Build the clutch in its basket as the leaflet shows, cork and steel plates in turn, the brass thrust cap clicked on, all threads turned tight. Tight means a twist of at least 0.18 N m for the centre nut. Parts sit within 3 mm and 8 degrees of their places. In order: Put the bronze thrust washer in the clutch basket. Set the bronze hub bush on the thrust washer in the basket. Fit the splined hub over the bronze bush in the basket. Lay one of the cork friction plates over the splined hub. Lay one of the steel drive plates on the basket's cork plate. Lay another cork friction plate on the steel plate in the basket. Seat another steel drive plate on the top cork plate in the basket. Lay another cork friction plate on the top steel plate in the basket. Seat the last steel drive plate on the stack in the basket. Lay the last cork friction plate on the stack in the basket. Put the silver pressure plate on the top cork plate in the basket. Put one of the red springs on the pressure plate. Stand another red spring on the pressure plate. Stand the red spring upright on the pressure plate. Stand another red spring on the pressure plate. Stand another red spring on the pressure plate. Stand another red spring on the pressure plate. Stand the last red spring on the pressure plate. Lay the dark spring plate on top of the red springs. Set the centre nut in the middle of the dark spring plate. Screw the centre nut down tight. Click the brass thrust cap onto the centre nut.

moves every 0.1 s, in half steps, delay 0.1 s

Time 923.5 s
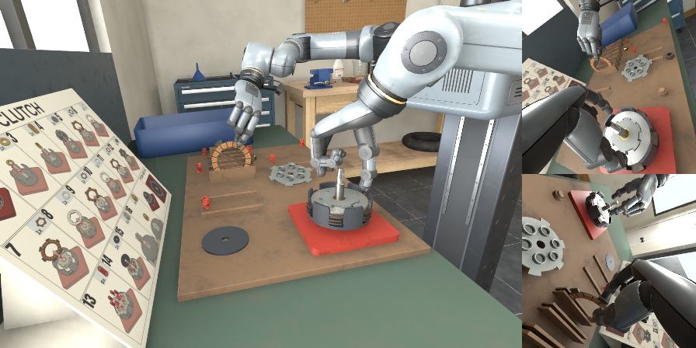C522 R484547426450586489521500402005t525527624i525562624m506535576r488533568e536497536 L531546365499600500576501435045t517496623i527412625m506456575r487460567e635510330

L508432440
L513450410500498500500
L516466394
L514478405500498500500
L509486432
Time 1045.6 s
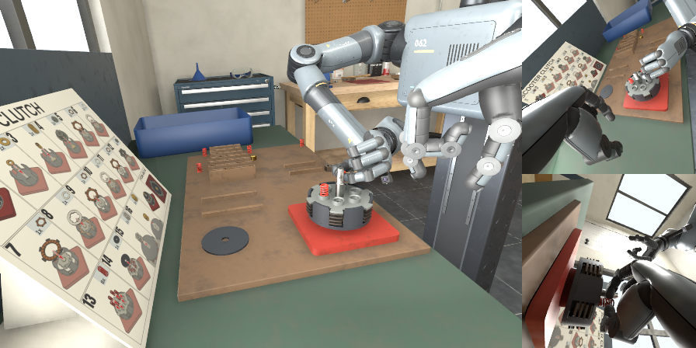C522 R533551373407520469523466409001t517532607i525556609m506545567r487542560e532509481 L547530322500600500583500444021t517479623i526428625m506456575r487459566e648502329

R500506500
R500508500
R500508500
R500508500
R500500500t502504499i500496497
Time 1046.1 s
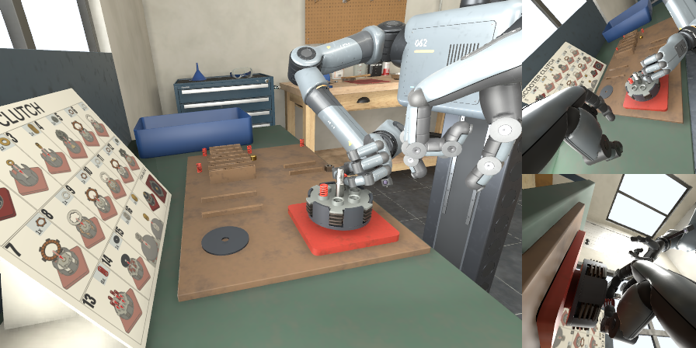C522 R534553373407520469523466409001t517533607i525556609m506545567r487542560e532510480 L547530322500600500583500444021t517479623i526428625m506456575r487459566e648502329

Rm500500499r500500499
R500496500m500500498
Ri500496498r500500498
hold
hold
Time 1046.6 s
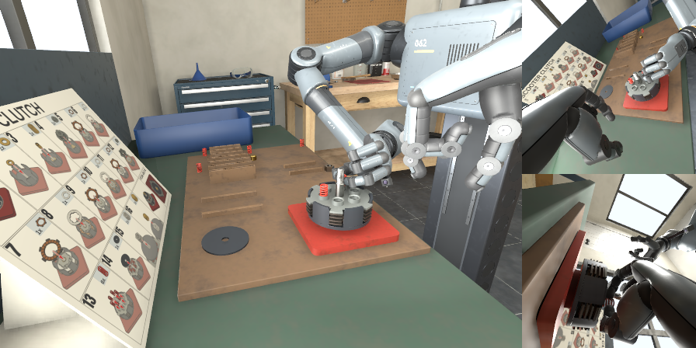C522 R534553373407520469523466409001t517532607i525556608m506545565r487542558e532510480 L547530322500600500583500444021t517479623i526428625m506456575r487459566e648502329

Rt501503499i500497499
Rt500501500i500499500
Rt500499500i500501500
Rt500499500
Rt500498499i500502499
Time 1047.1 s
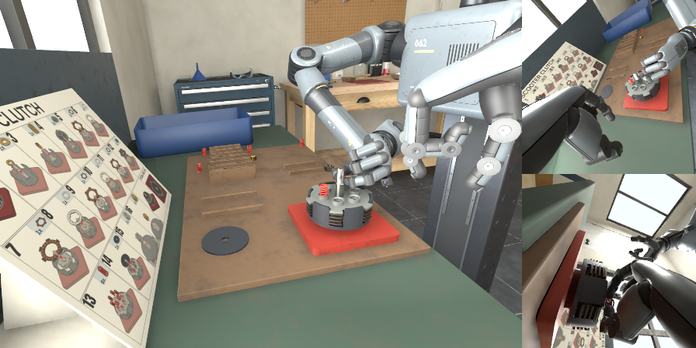C522 R534553373407520469523466409003t517531608i525557609m506545565r487542558e532510480 L547530322500600500583500444021t517479623i526428625m506456575r487459566e648502329

Rt500497500i500502500
Rt500496500i500503500
Rt500498500i500504500m500500502r500499503
R500498500t500501500m500499505r500499505
R500488500m500500506r500498506
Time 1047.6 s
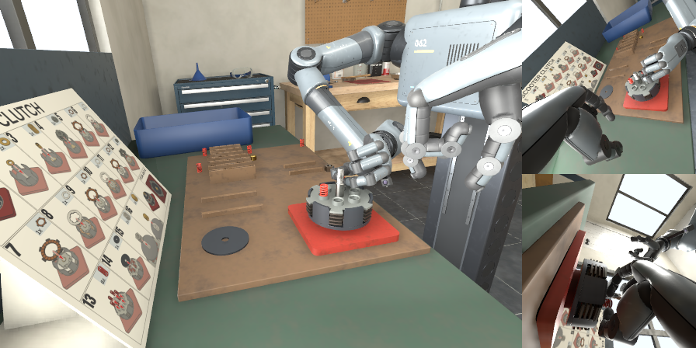C522 R534553373407520469523466409008t517528607i525561608m506544566r487541559e532510480 L547530322500600500583500444021t517479623i526428625m506456575r487459566e648502329

R499472502m500500506r500499505
R499454502m500500505r500500504
R502440501e494466505
R502444501
R500456500i500501500r500500501
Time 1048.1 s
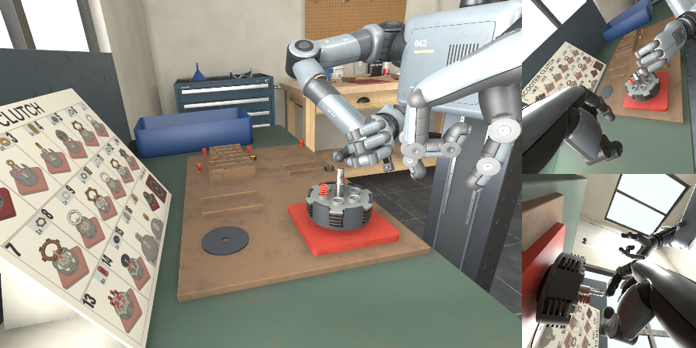C522 R534542373407520469523466409007t517529607i525562608m506544574r487540566e531506482 L547530322500600500583500444021t517479623i526428625m506456575r487459566e648502329

R500474500
hold
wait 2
Rt500499501i500501503m500500501
Rt500493508i501510511m500501512
Rt500480515i502526516m500514533
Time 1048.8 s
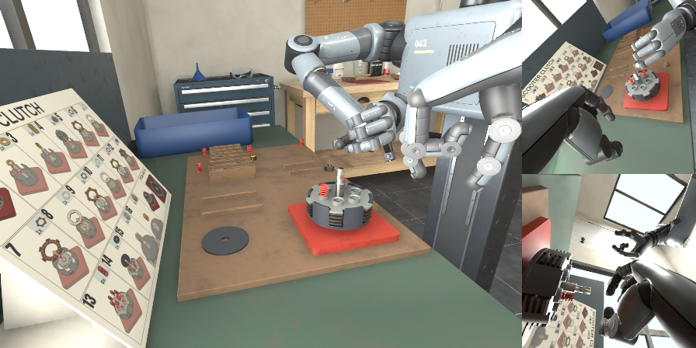C522 R534538373407520469523466409009t517529608i525564611m506544575r487540567e530502483 L547530322500600500583500444021t517479623i526428625m506456575r487459566e648502329

Rt500469514i503536511m500544546
Rt501468507i503530503m500558536
R500500500t501478500i501515499m500543516
Ri500505499m500524501
Rt500495498i500503499m500511499
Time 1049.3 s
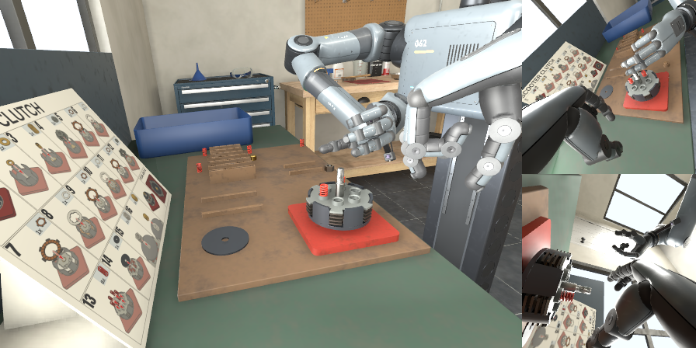C522 R533538373407520469523466409094t517491623i529604624m506599625r487540567e530503483 L547530322500600500583500444021t517479623i526428625m506456575r487459566e648502329

Ri500502500
Rt500498500m500503500
hold
hold
hold
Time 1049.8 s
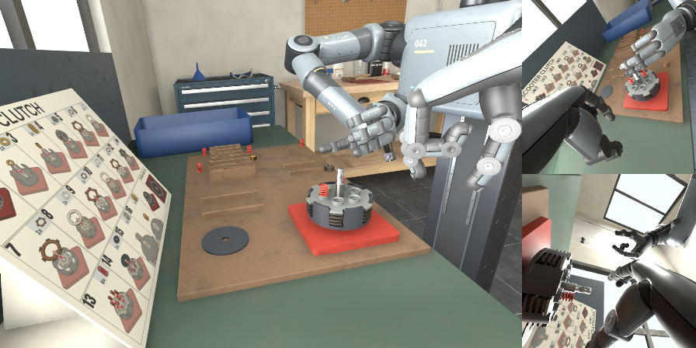C522 R533538373407520469523466409096t517487622i529606623m506607624r487540567e530503483 L547530322500600500583500444021t517479623i526428625m506456575r487459566e648502329

hold
R482502517503500492500t500505501i499490501m500494500
R461506535506500482500t500511502i499485501m500489500
R436510557510500470500i499486500m500488500e485470582
R419512574512500461500t499512500i499488500m500488500e489456607
R410514582513500457500t499511500i499487500m500488500e499458620
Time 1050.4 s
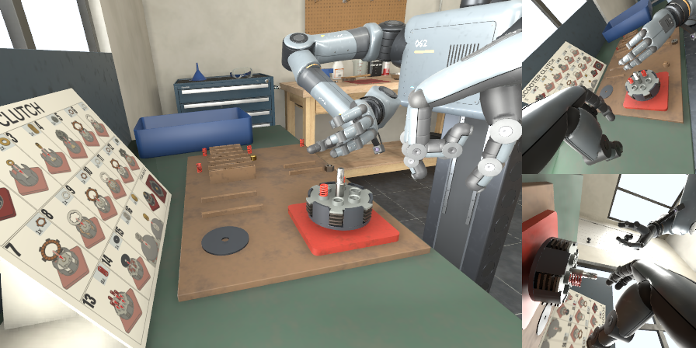C522 R526540380410533471519468407082t517496624i528592624m506597624r487540567e528499494 L547530321500600500583500444021t517479623i526428625m506456575r487459566e648502329

R406516584514500455500t500510500i499487500m500488500e510456616
R404516583515498454500t500512500i499488500m500488500e519452600
R403516582515498454500t500511500i499488500m500488500e524450581
R403520585515500454500t500510500i499488500m500488500e525446557
R404520583515500454500t500510500i500495500m500488500e523434530
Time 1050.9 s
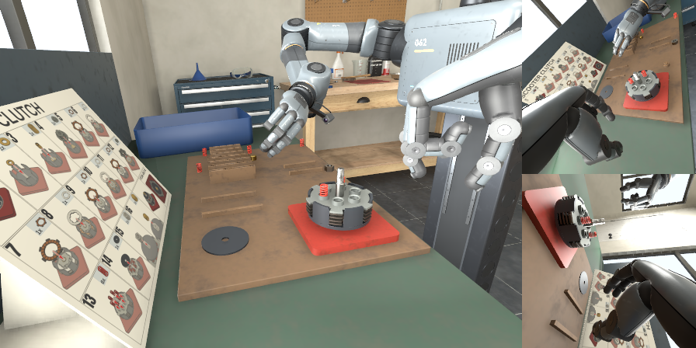C522 R500546402432569478508476403046t517513624i526573625m506579625r487540567e531487521 L547530322500600500583500444021t517479623i526428625m506456575r487459566e648502329

R410518575513500457500t500510500i500496500m500490500e519418495
R418516568511500458500t500510500i500498500m500495500
R415516569513500460500t500503499i500497499m500498499
R406512574513500460500t501514496i499491498m500492497r500500498e502442408
R406512577513500460500t500501500i500501500m500499500r500499500e485506431
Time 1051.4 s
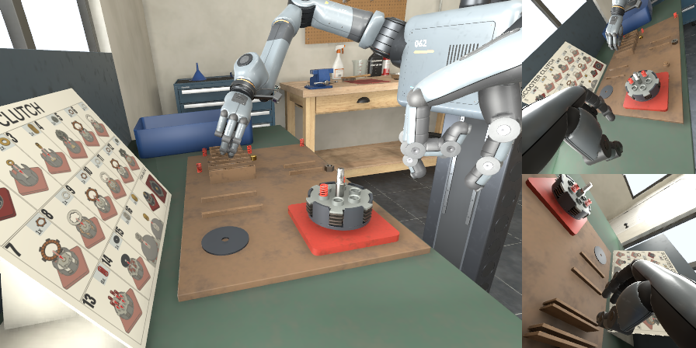C522 R477552423464593488501487401022t517526624i525565624m506566624r487540567e536466517 L547530322500600500583500444021t517479623i526428625m506456575r487459566e648502329

R417520575515500461500t501510498i500497499m500496499r500500499e472554454
R426524567514500465500t500496502i500504501m500503502r500500501e470578460
R444516550509500474500t500504499i500498500m500498500r500501500e474578468
R464508531506500482500t499495501i500503501m500503501r500500501e483570477
R483502515
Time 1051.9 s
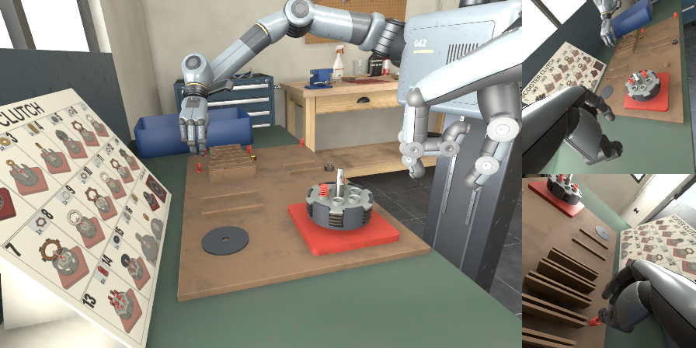C522 R457556441495600499499499400014t517532623i525563624m506563624r487540566e530478503 L546530322500600500583500444021t517479623i526428625m506456575r487459566e648502329

R495500506t500496501
R499498502
hold
R498502499
R498516499
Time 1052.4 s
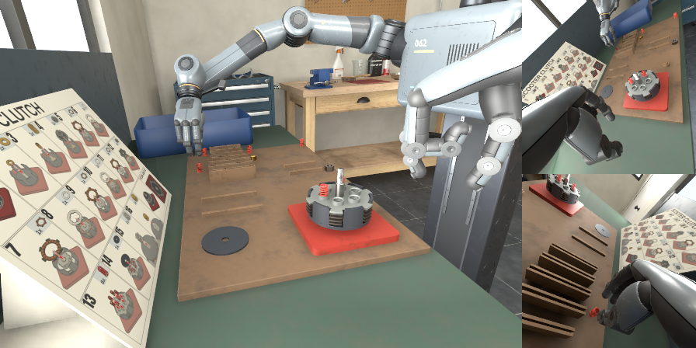C522 R455557443499600500499500400019t517529623i525565624m506565624r487540567e529483501 L547530322500600500583500444021t517479623i526428625m506456575r487459566e648502329

R498530499e493532502
R498536499e492540504
R497536500500500500500e494538501
R500530500e496530499
R503522500e499520502
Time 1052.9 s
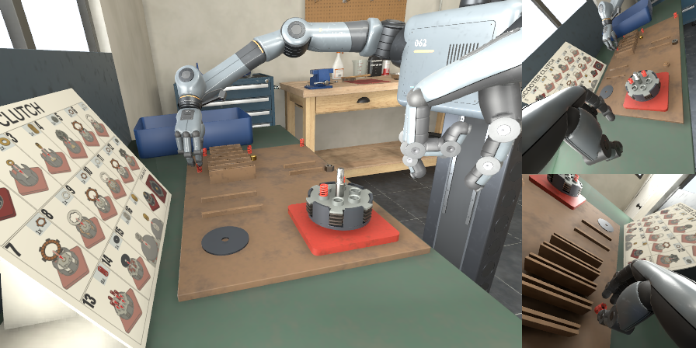C522 R454565442499600500499500400019t517529623i525565624m506565624r487540567e528490502 L547530322500600500583500444021t517479623i526428625m506456575r487459566e648502329

R500510500 Le500498500
hold
R500498500
hold
hold
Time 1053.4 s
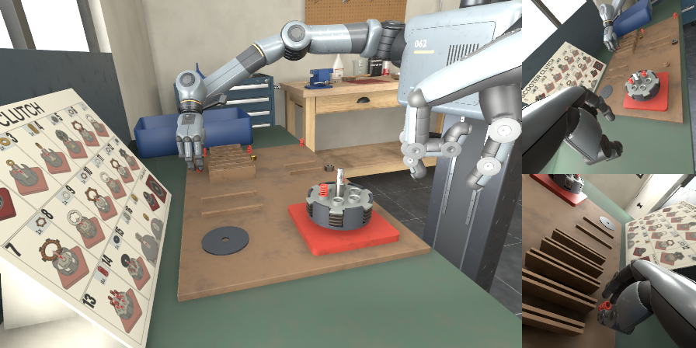C522 R455567442499600500499500400019t517529623i525565624m506565624r487540567e528493502 L547530322500600500583500444021t517479623i526428625m506456575r487459566e648501329

Rt500503500i500497500m500497500
Rt500505500i500496500m500495500
Ri500496500
Rt500504500i500496500m500495500
Rt500504500i500496500m500495500
Rt500504500i500495500m500495500
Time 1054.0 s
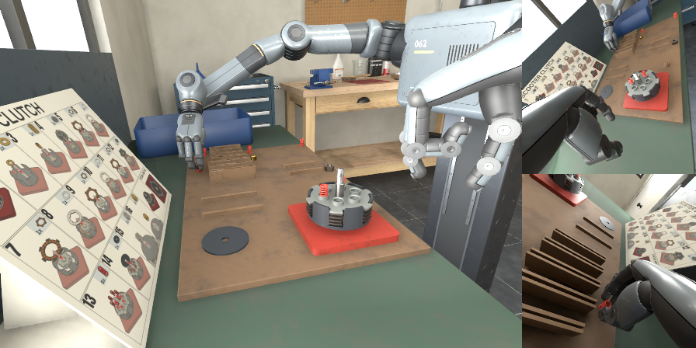C522 R455567442499600500499500400010t517534623i525560625m506560625r487540567e528492502 L547530322500600500583500444021t517479623i526428625m506456575r487459566e648501329

Rt500499500i500501500m500495500
Rt500503499i500499499m500499499
Rt501508498i500497499m500498499r500500498
Rt501512496i499494498m500498498r500500497
R500494500t501509498i500495499
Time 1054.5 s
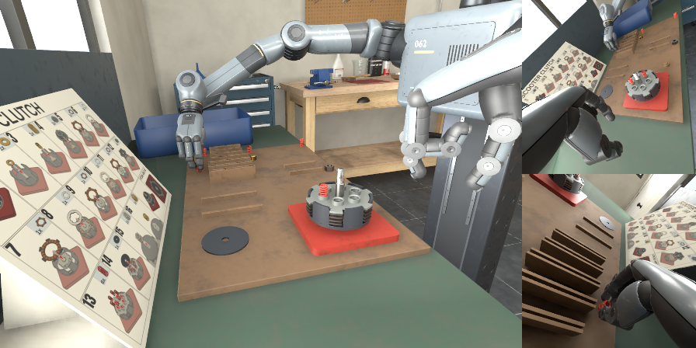C522 R455567442499600500499500400006t517535624i525559625m506556624r487540566e528492502 L547530322500600500583500444021t517479623i526428625m506456575r487459566e648501329

R500472500i500494498m500497498r500500497e498496509
R504448501r500500497e500480520
R520428497r500500497e503458535
R542416491t500508497m500497499r500500497e512436550
R567414485t501509497r500500497
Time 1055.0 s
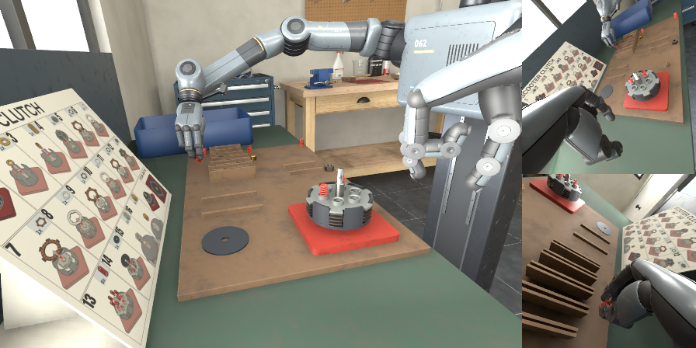C522 R456558442499600500499500400004t517536624i525558624m506555624r487540561e528487506 L547530322500600500583500444021t517479623i526428625m506456575r487459566e648501329

R588420484t501510497m500496499
R593426483t501510497i499493498m500495498r500501498e533430555
R585434484e531452549
R564452488r500501499
R542470491m500496498r500501499
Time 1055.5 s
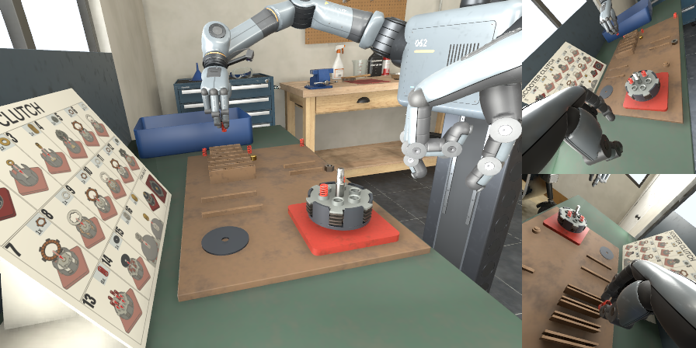C522 R477537438498600500499500400003t517537623i524558625m506555624r487541558e536468522 L547530322500600500583500444021t517479623i526428625m506456575r487459566e648501329

R518486496
hold
R500502500
hold
hold
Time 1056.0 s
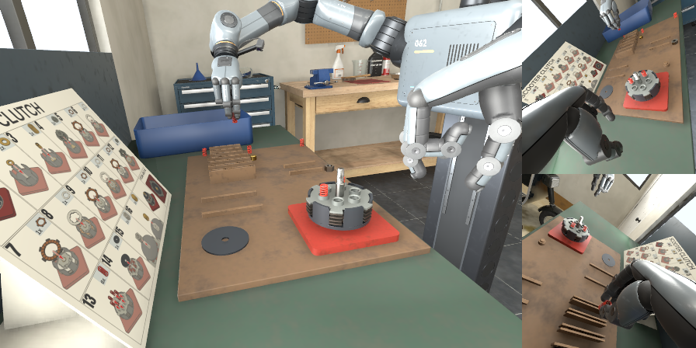C522 R483533437499600500499500400003t517537623i524558625m506555624r487542557e538465524 L547530322500600500583500444021t517479623i526428625m506456575r487459566e648501329

hold
R501498498
R502500491500500497500
R505500476
R509502459497498498500
R515502441495498496500
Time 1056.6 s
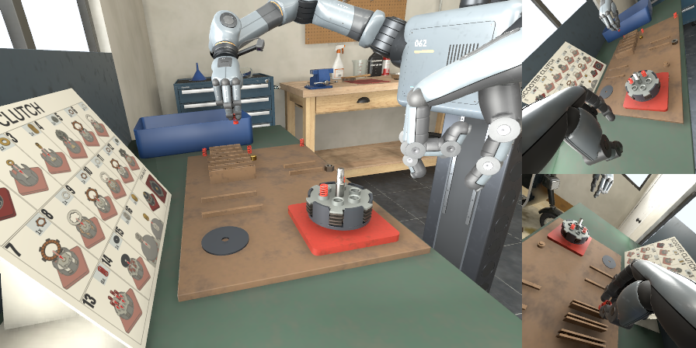C522 R484533434501600500499500400003t517537623i524558625m506555624r487542557e537466523 L547530322500600500583500444021t517479623i526428625m506456575r487459566e648501329

R521502423493500492500
R527500408492502491500e485502443
R535496391490506490500e490496434
R546492374486512489500e494490428
R551490373484518488500e504480428
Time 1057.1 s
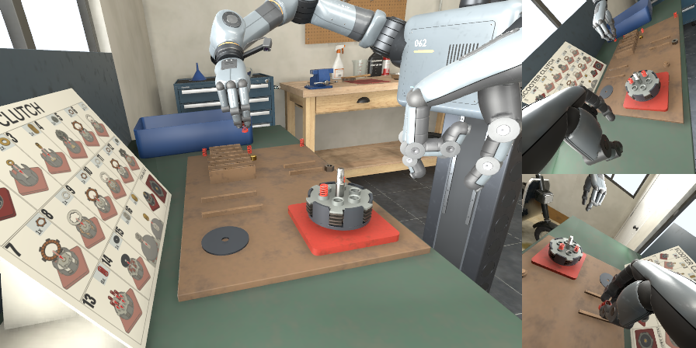C522 R491533409509599492496492400003t517537623i524558625m506555624r487542557e534466509 L547530322500600500583500444021t517479623i526428625m506456575r487459566e648501329

R549488389484522488500e511474436
R542488411484524488500e518470451
R536490432484526491500e519468462
R531494446486526492500e518472473
R528496456488524493500e515480481
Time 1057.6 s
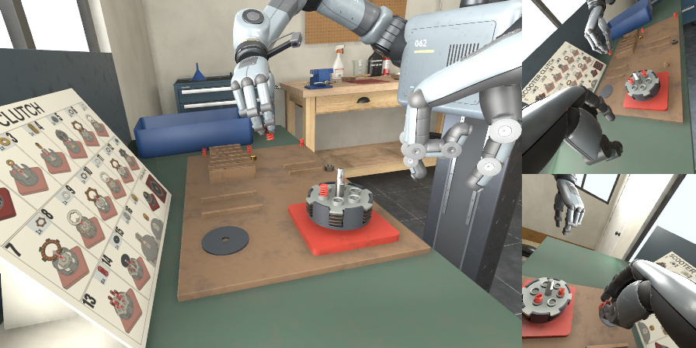C522 R504530383516596476475481405003t517537623i524558625m506555624r487542557e537460493 L547530322500600500583500444021t517479623i526428625m506456575r487459566e648501329

R526498462486522495500e508490493
R524498468486522495500e496506509
R524502475488522496500e478532526
R521506483490518497500e467556537
R517506491492514497500e463572539
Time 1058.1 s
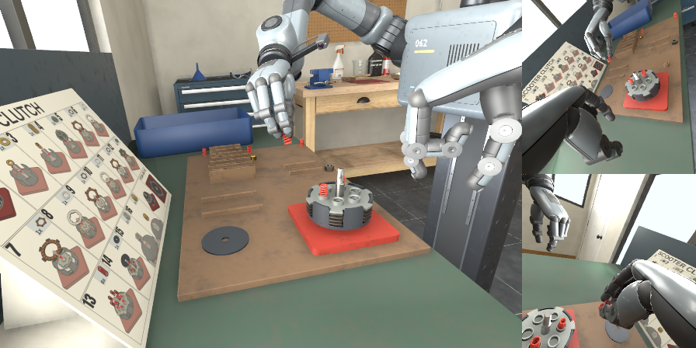C522 R511530373515591463455473415003t517537623i524558625m506555624r487542557e538459492 L547530322500600500583500444021t517479623i526428625m506456575r487459566e648501329

R514502491492512497500e464584538
R515502494494510498500e469590534
R514504495493510500500e476588525
R514504495491510498500e483584522
R515504497491508498500e489584512
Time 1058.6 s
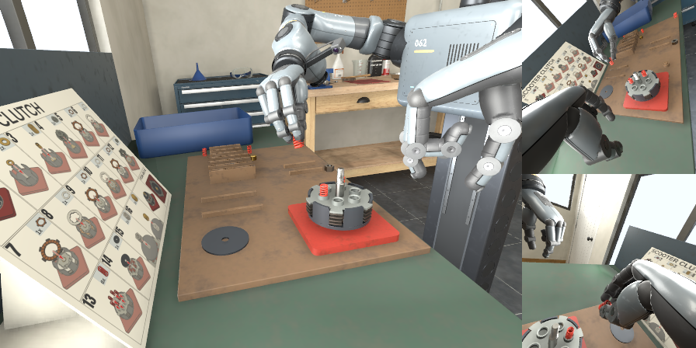C522 R515531371513589455446469422003t517537623i524558625m506555624r487542557e529480501 L547530322500600500583500444021t517479623i526428625m506456575r487459566e648501329

R515506497493508500500e493578512
R514506498493508500500e497574508 Le497506500
R516506499494508498500e500570503
R514506501494506498500e504560505
R513506502494506498500e505550506
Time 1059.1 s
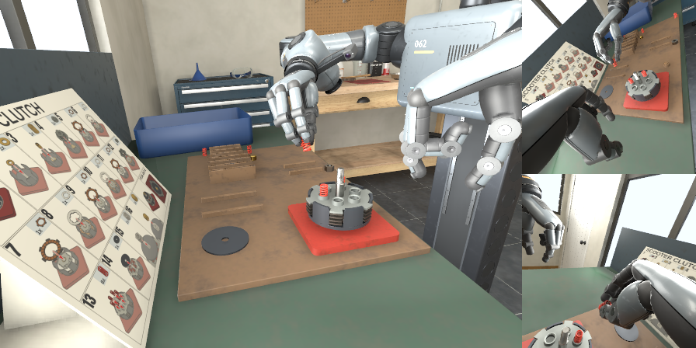C522 R519532370511585449439465428003t517537623i524558625m506555624r487542557e528501504 L547530322500600500583500444021t517479623i526428625m506456575r487459566e648502329

R512506501494504498500e506546502
R510504500496502499500e506536502
R506504502497502500500
hold
hold
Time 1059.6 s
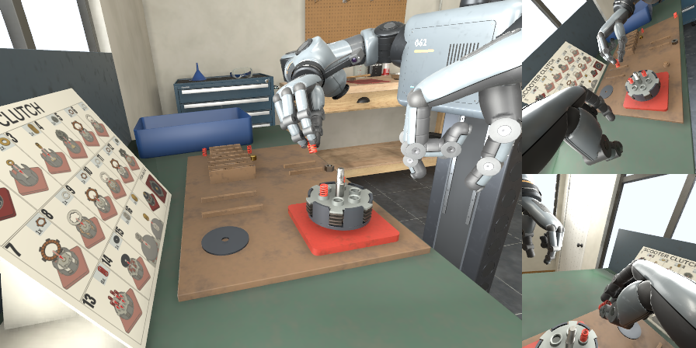C522 R521533371510583445437463432003t517537623i524558625m506555624r487542557e529511505 L547530322500600500583500444021t517479623i526428625m506456575r487459566e648501329

hold
hold
R509500492507504500500
R517498481516510499500
R522496474526516499500
R521496473534520501500
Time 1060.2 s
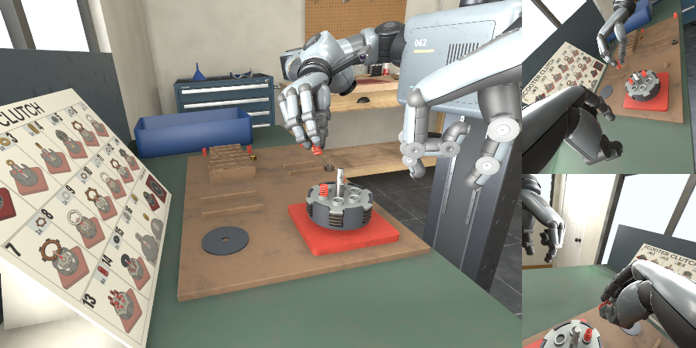C522 R523533369508587451433468432003t517537623i524558625m506555624r487542557e529510501 L547530322500600500583500444021t517479623i526428625m506456575r487459566e648501329

R519496475544526501500
R519500475550530500500t502511497m500497499r500501499
R521512473548528499500
R522532471543524500500
R521552476530516500500e533492424
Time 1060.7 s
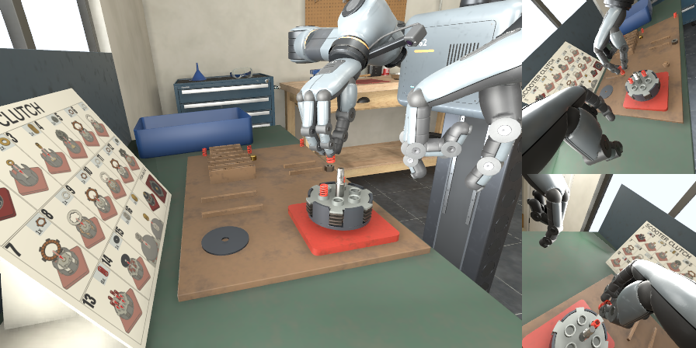C522 R528536363501599489418494443003t517537624i524558625m506556624r486543556e532496476 L547530322500600500583500444021t517479623i526428625m506456575r487459566e648501329

R517562481516508499500e522506451
R507556490
R501540498
R502520501499500502500
hold
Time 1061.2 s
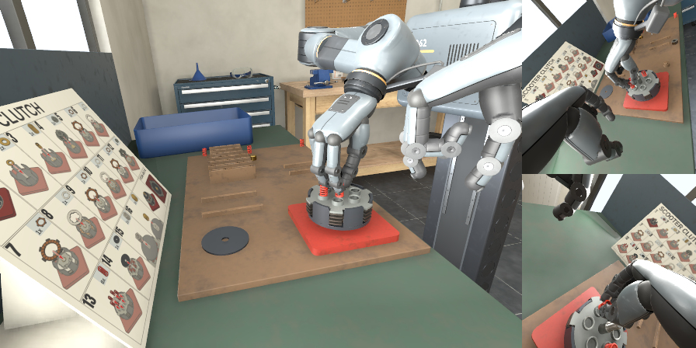C522 R531549360500600500415500447003t517537624i524558625m506556624r486543556e538497465 L547530322500600500583500444021t517479623i526428625m506456575r487459566e648501329

hold
R500500500
hold
Lt500503501i500495501m500500504
Lt500513502i501484502m500495522
Lt500525501i502476501m500473543
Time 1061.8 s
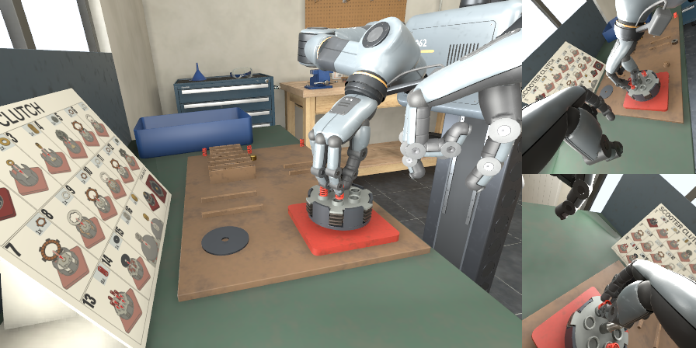C522 R531549360500600500415500447003t517537624i524558625m506556624r486543556e538498465 L547530322500600500583500444024t517481624i526425626m506456577r487459566e648501329

Lt501527498i503472497m500448543
Lt501521496m500448526
Lm500462507
Lm500482500
Lm500492500
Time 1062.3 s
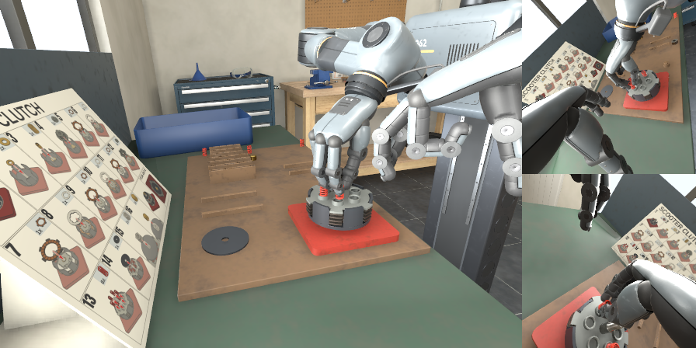C522 R531549360500600500415500447003t517537624i524558625m506556624r486543556e538498465 L547530322500600500583500444096t517512622i529394623m506398625r487459566e648501329

hold
hold
Lt499490502i499508501m500503500
R499504502 Lt499484502i499513501m500509500
R499508504503498500500 Lt500482502i499515501m500511500
R499510504 Lt500487500i499513500m500512500
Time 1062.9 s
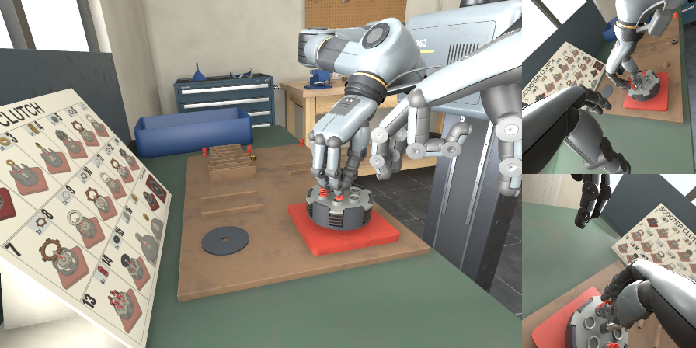C522 R531550360500600500415500447003t517537624i524558625m506556624r486543556e538498465 L547530322500600500583500444083t517502624i528405625m506399625r487459566e648501329

R499510502500500500500 Lt500488500i499513500m500512500
R500510500 Lt500487500i499512500m500512500
R500510500 Lt500484500i499512500m500512500
Li499512500m500512500
Lt500491500i499512500m500512500
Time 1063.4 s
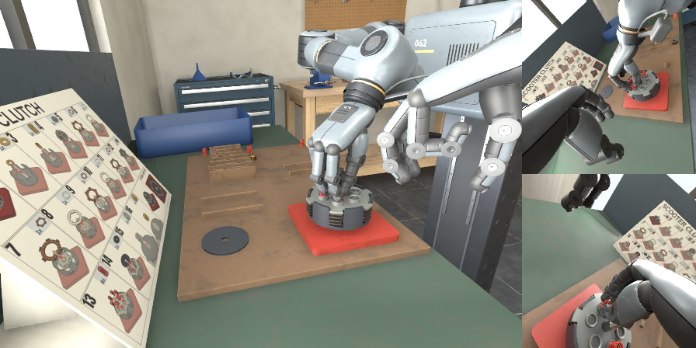C522 R531552360500600501415500447003t517537624i524558625m506556624r486543556e538499465 L547530322500600500583500444043t517481624i526424625m506418625r487459566e648501329

Rt501510496i499492497 Lt500492500i500505500m500512500
Lt500498500i500505500m500512500
Lt500497500i500503500m500506500
Lt500500499i500501500m500501500
Rt501507498i500496498m500498499 Li500501500m500501500
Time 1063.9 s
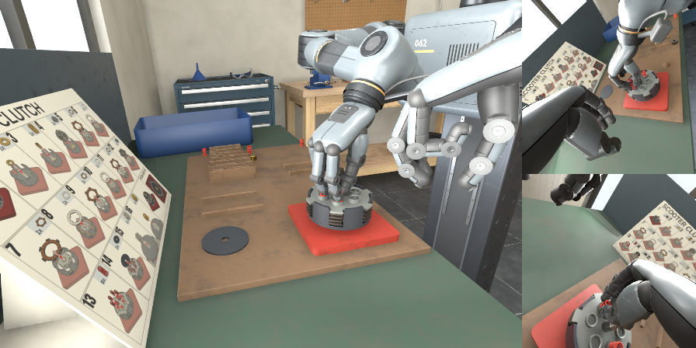C522 R531552360500600501415500447003t517537623i524558624m506555624r486543556e538499465 L547530322500600500583500444022t517473624i525434625m506433625r487459566e648501329

Rt500502500i500499500m500499500 Lt500496499i500502499m500503499
Rt500499500i500501500m500501500 Lt501487497i499507498m500508497r500500498
Rt500499500i500501500m500502500 Lt502479494i499511497m500511496r500500497
Rt500498500i500502500m500503500 Lt500504501i500498501m500499501r500501500
Rt500498500i500503500m500503500 Lt499510503r500500502
Rt500496500i500504500m500504500
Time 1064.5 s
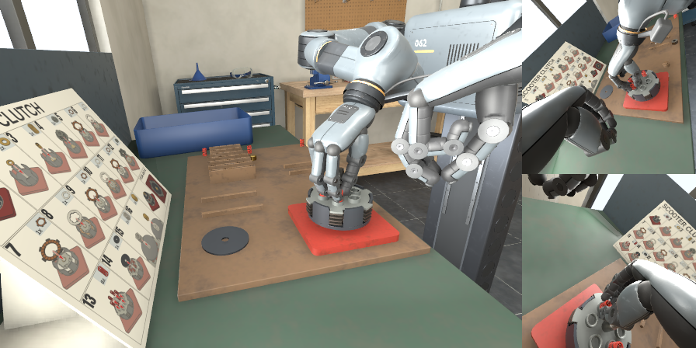C522 R531552360500600501415500447008t516534624i525559625m506557624r486543556e538499465 L547530322500600500583500444000t518459620i525442623m506442622r487460564e648501329

Rt500498500m500505500r500499502 Lr500500501
Rt500498500r500499505
Rr500499505
R500492500r500499505
R502470501r500499505
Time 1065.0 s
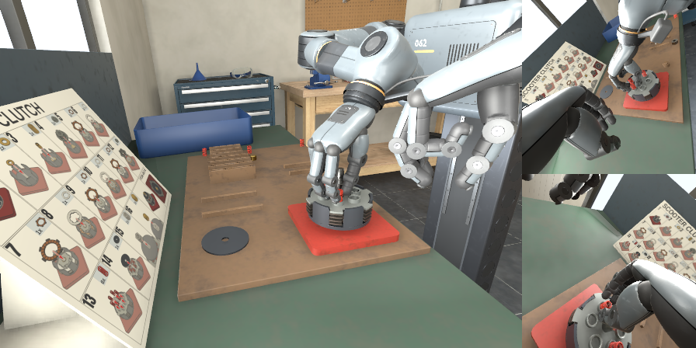C522 R531552360500600501415500447015t516531623i525563625m506563624r487542560e538499465 L547530322500600500583500444019t517471624i525435625m506436625r487460567e648501329

R499446504r500499505
R496428512500496500500
R490430530500490500500e481466538
R477466570500478500500e463480585
R464502603500468500500
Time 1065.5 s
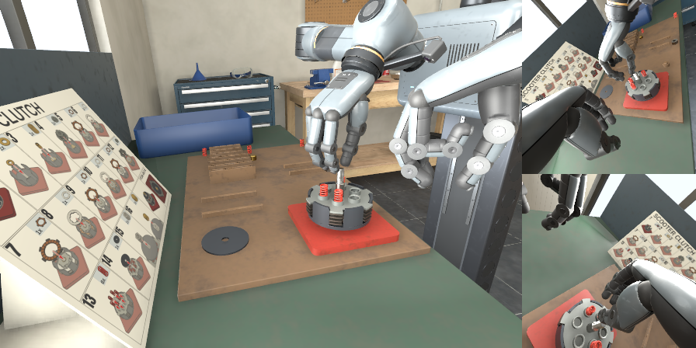C522 R530539363500600500417500444016t516531624i525563625m506563624r487540566e535493469 L547530321500600500583500444019t517471624i525435625m506436625r487460567e648501329

R458520619501464498500
R456520620501462498500
R460522618501462498500e493506641
R462522617501464498500e507500636
R460524618501464498500e520496629
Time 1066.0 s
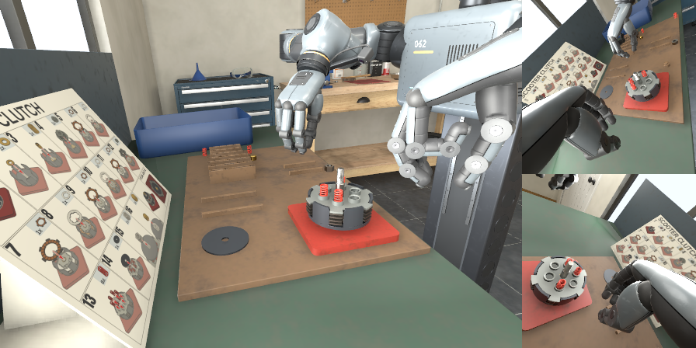C522 R519542393499600500440500420016t516531624i525563625m506563624r487540566e527496504 L547530322500600500583500444019t517471624i525435625m506436625r487460567e648502329

R459524620501462498500e531492621
R458522619500462500500e539484610
R459522617500464500500
R459522617501464498500
R459520617501464498500
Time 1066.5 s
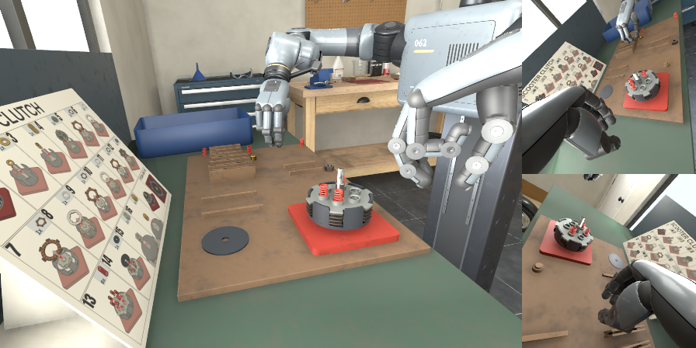C522 R508547424499600500470500405016t516531624i525563625m506563624r487540566e536493535 L547530322500600500583500444019t517471624i525435625m506436625r487460567e648501329

R459522617501464498500
R458522619501464498500
R458522619501462498500
R457522616501462498500
R459522610501464498500
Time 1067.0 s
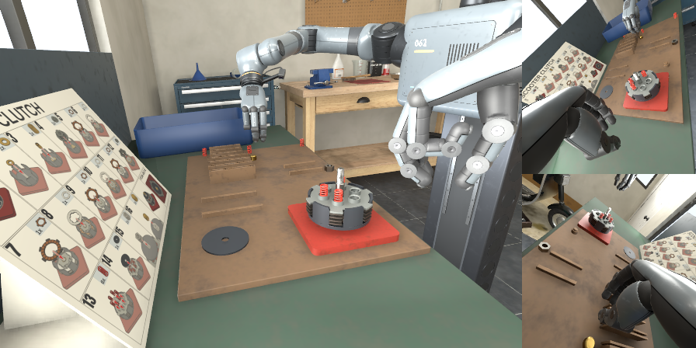C522 R496553455499600500503500400016t516531624i525563625m506563624r487540566e546491550 L547530322500600500583500444019t517471624i525435625m506436625r487460567e648501329

R464518601501468498500e504506505
R475514576501476498500e502500501
R482510549501486498500
R492506524501494498500
R498502506
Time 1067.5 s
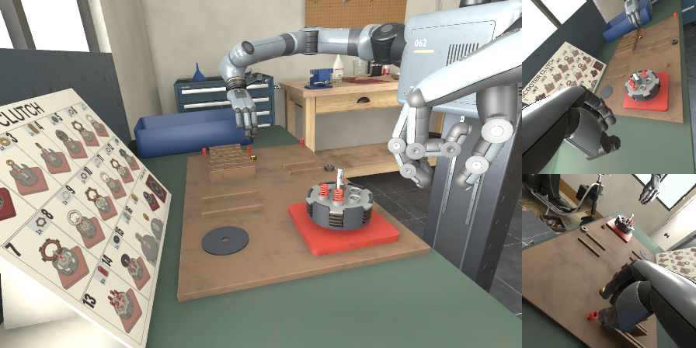C522 R488557478500600500528500404016t516531624i525563625m506563624r487540566e548492552 L547530322500600500583500444019t517471624i525435625m506436625r487460567e648501329

hold
hold
hold
R500514500t500498500i500501500m500501500
R501530498
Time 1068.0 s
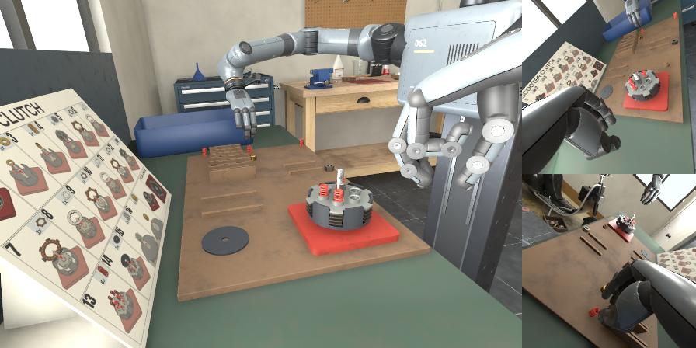C522 R488557479500600500529500404016t516531624i525563625m506563624r487540566e547492552 L547530322500600500583500444019t517471624i525435625m506436625r487460567e648501329

R501538498m500501500
R500536500
R500530500
R500522500
R502512501
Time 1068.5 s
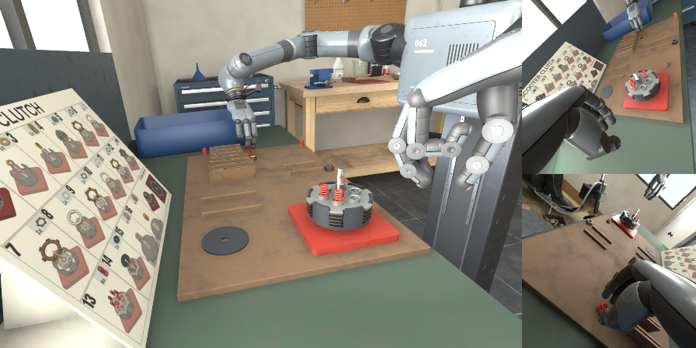C522 R488566478500600500529500404019t516529624i525564625m506564624r487540566e546495551 L547530322500600500583500444019t517471624i525435625m506436625r487460567e648501329

hold
R500500500
hold
Rt500503500i500497500m500497500
Rt500505500i500495500m500495500
hold
